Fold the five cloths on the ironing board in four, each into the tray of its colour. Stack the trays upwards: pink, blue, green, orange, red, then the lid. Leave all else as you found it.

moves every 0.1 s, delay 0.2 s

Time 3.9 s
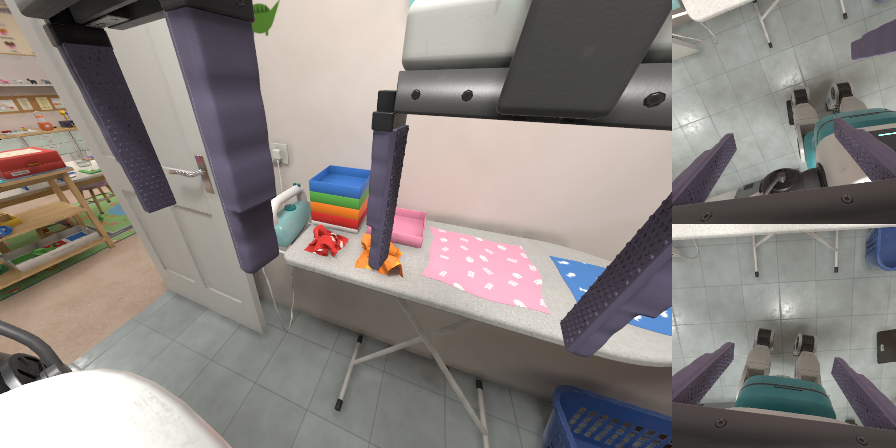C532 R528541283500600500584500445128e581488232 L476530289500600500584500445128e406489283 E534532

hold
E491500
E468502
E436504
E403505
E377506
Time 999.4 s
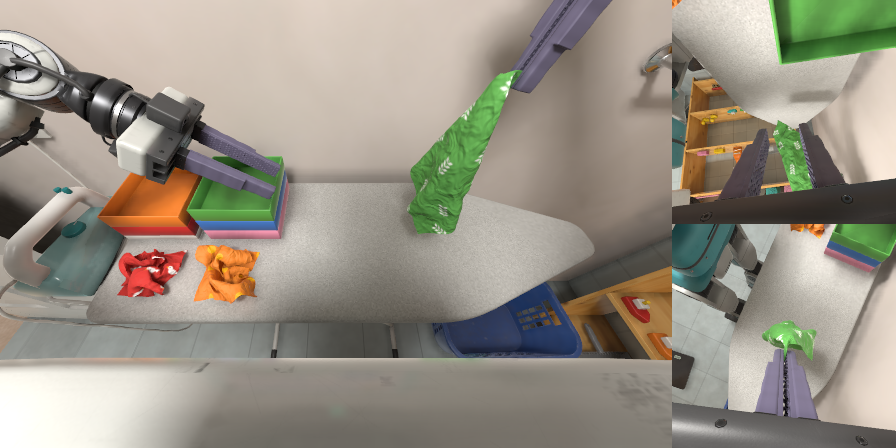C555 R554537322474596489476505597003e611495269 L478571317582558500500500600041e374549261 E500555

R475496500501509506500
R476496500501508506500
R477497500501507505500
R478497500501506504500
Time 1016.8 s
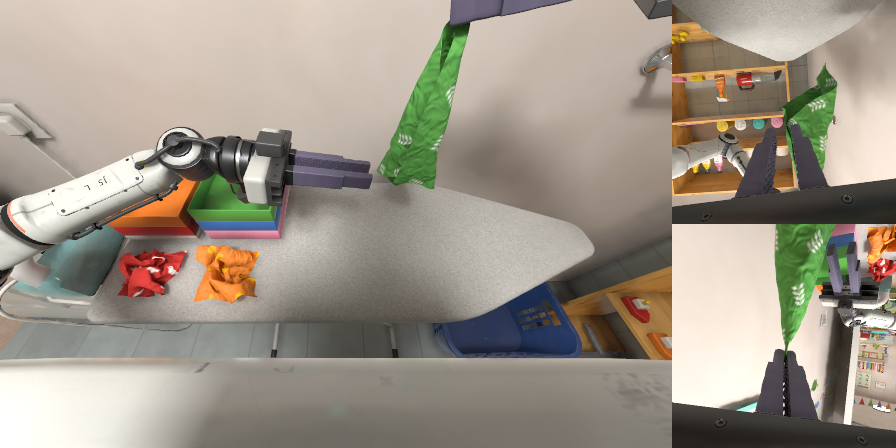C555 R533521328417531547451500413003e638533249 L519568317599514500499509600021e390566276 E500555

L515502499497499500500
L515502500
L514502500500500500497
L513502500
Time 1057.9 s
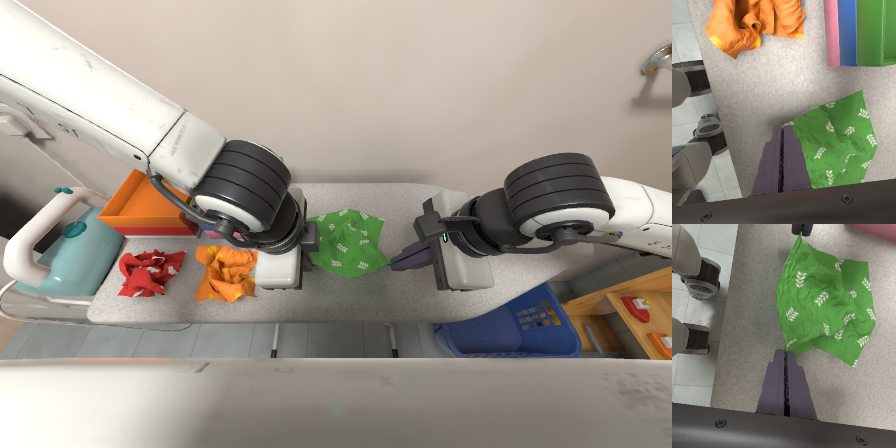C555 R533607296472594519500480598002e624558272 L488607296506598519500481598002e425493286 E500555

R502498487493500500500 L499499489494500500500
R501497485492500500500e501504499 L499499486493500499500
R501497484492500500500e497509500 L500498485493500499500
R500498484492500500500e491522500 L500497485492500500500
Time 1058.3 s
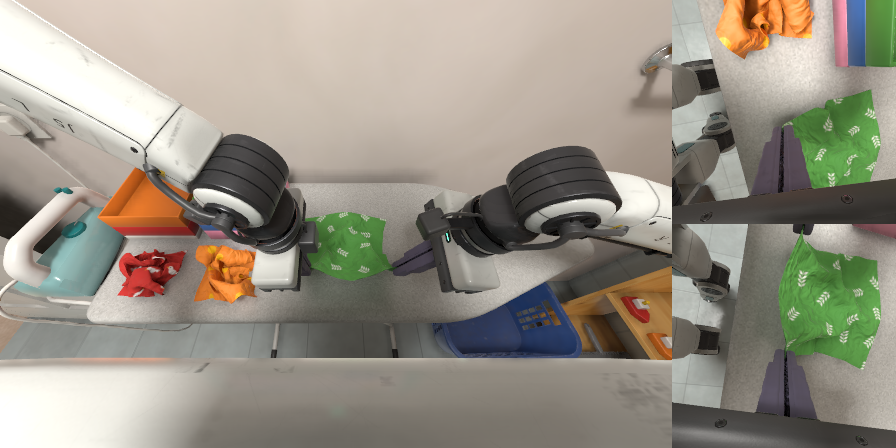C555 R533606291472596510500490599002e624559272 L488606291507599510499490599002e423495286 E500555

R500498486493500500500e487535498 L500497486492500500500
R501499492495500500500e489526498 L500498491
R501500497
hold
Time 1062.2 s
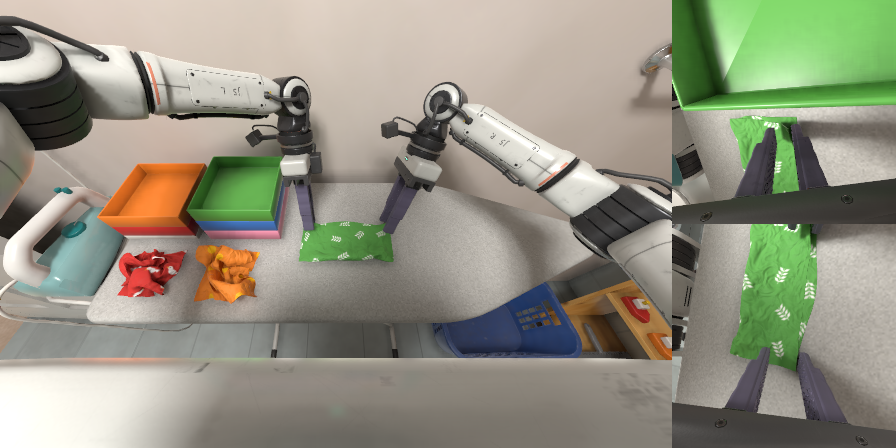C555 R533617327473589464500537593050e597565292 L487617327507593463500537593042e431529302 E500555

R500491503504500500500 L499491503504500500500
R500492502505500500500 L500491502505500500500
R500492501505500500500 L500492501505500500500
R500491500505500500500 L500492500505500500500
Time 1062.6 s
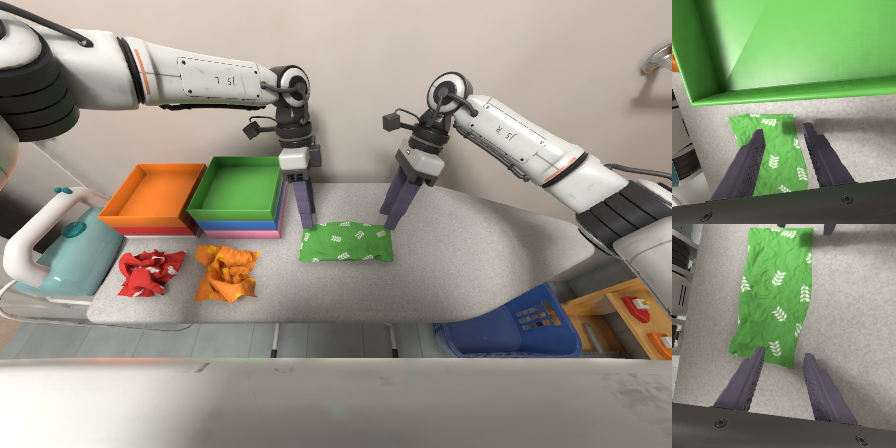C555 R533613328473591470500531595050e599563291 L487613329507595469500531595051e429525301 E500555

R500491500504500500500 L500492500505500500500
R500492499504500500500 L500492499504500500500
R500493498504500500500 L500492498503500500500
R501493498503500500500 L500493498503500500500
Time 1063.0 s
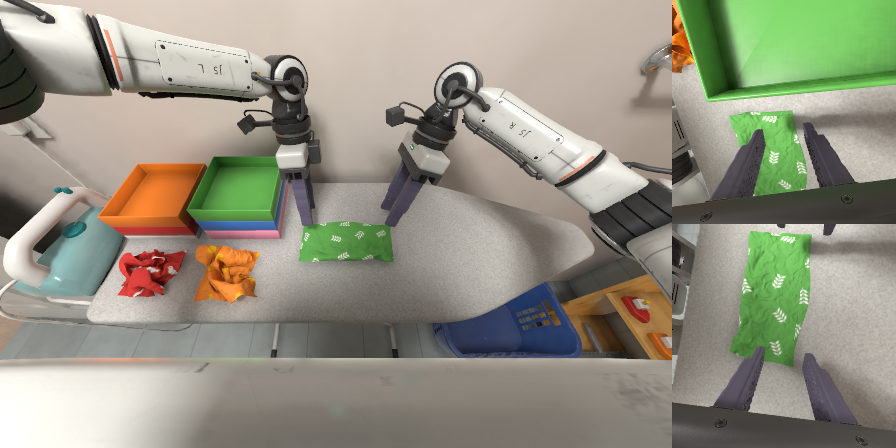C555 R533609328473593477500524597050e602562290 L487609328507597476500524597051e427521300 E500555

R500496499502500500500 L500496499502500500500
hold
L500500500
R500500500
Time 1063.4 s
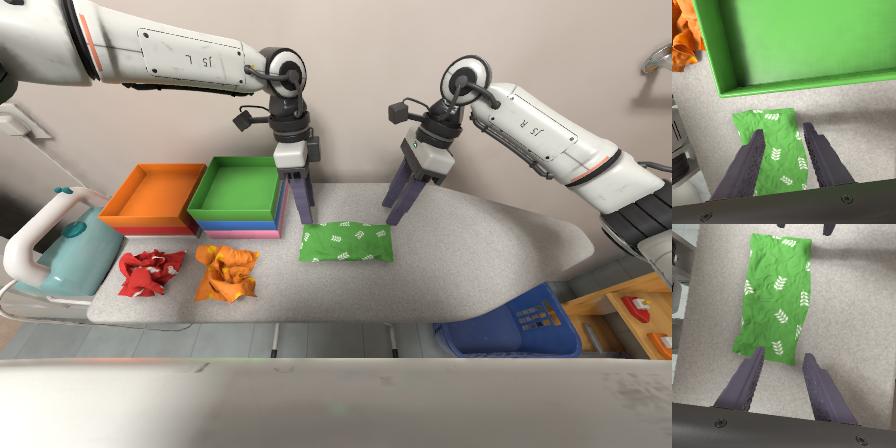C555 R533608328473594480500521598050e603562290 L487607328507597479500521598051e425518299 E500555

R500500498500500500490 L501500498501500500490
R500501492504500501500 L508502493504500497500e494492496
R501502485508500503477 L516503487508499493477
R502503480510501504500 L522503482510499491500
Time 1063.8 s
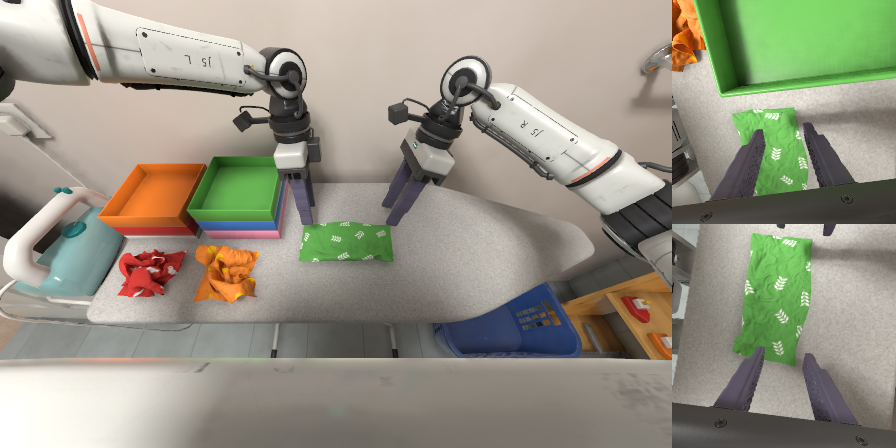C555 R533608326472594482500519598050e605562288 L489608327509598481500519598051e424517298 E500555

R501504479510501504472 L525504480511499490483
R499504480509500504500 L527505480509499490500
R499504479507500504493 L529504479507499490492
R499504479504500504500 L530504478504499490500
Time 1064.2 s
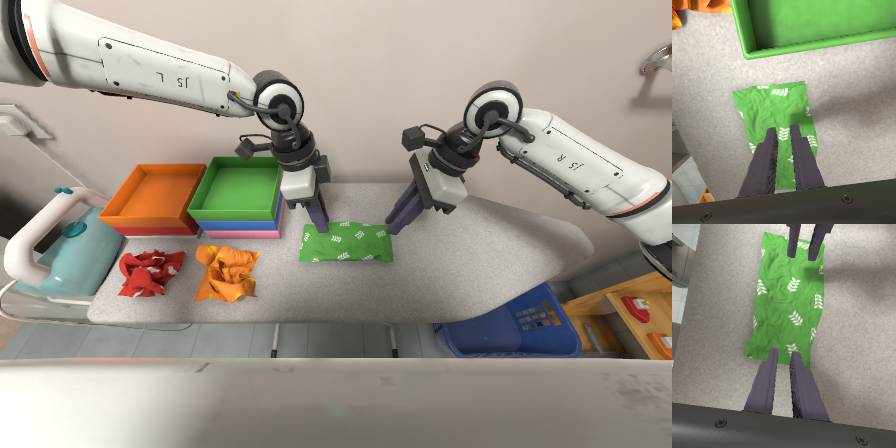C555 R533610317467594497500504600017e616565279 L499610319523597497500503600017e420513296 E500555

R499504480501500504491 L531504478501500490492
R498506483499500504500 L530506481500500491500e511502504
R498508486499500503500 L528507484500500492500e514502504
R499512489500500503500 L523512487499500494500e514504505
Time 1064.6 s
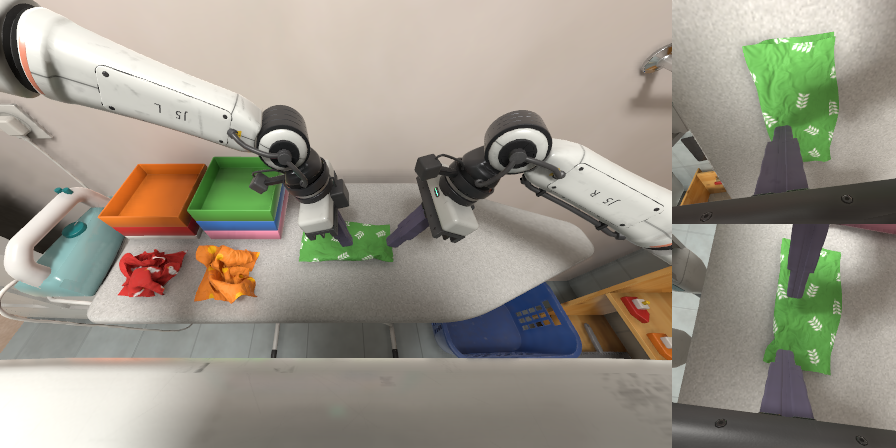C555 R533612309461592500500500600000e622566271 L512612309537593501499499600000e423513296 E500555

R500515492500499503500 L516515491499500496500e514508506
R501511496 L509510496e508505504
R500504499 Le503502501
hold
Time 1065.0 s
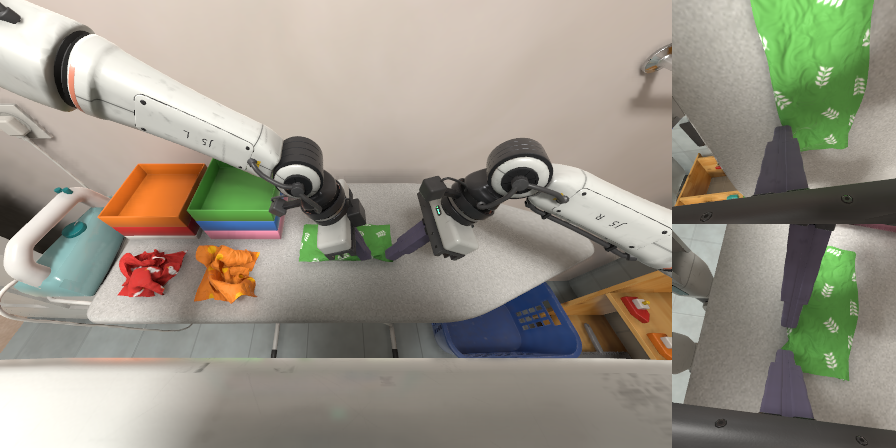C555 R532617305458591500499500600000e624568266 L520617305542591500500500600000e429515299 E500555

hold
R500502501 L500502500
R500505501 L501505500
R500506500500501500500 L501506501501500500500
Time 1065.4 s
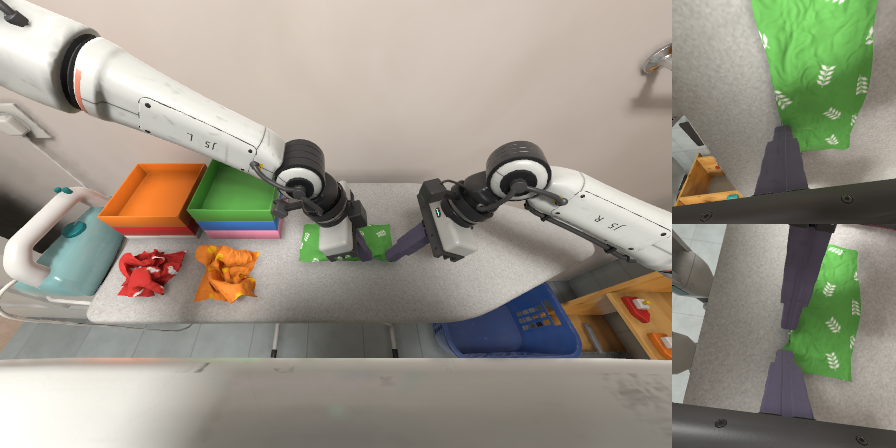C555 R532617305458591500499500600000e624568267 L520617305542591500500500600000e429515299 E500555

R500505500 L501505501
R500503500
hold
hold
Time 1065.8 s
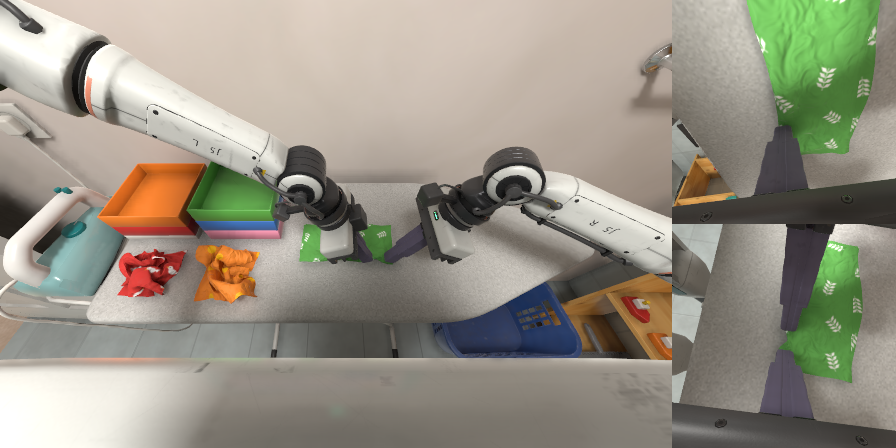C555 R532619305458591500500500600000e624568266 L520619306542591501500499600000e430515299 E500555

R500501500
hold
R499502500
hold
hold
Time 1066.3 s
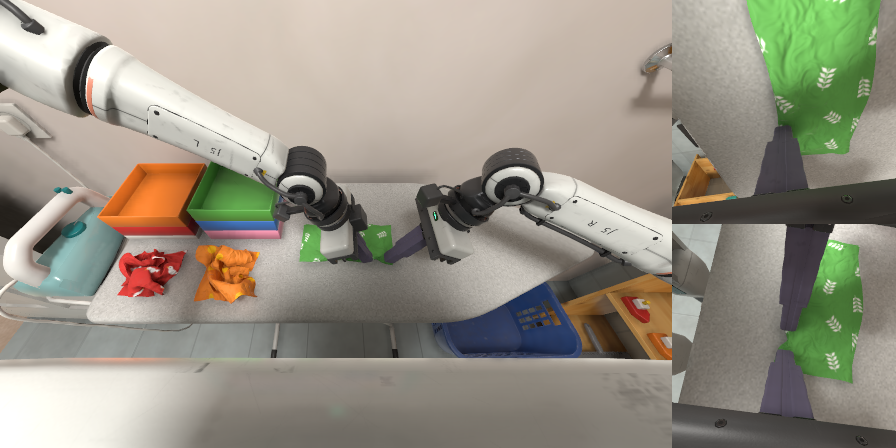C555 R532620305458591500500500600000e624569266 L520619306542591501500499600000e430515299 E500555

R499501500
R499502500
hold
hold
hold
